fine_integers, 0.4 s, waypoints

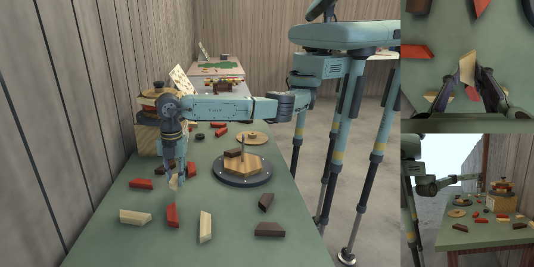R 857 234 67, 1 1 -100, -89 45 0, 29. Base. Camera 943 905 531, -23 -88 -42, -96 27 -4
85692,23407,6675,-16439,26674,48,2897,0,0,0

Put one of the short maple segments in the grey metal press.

70398,24534,9429,-9430,29984,-5,2113,-13,20,0
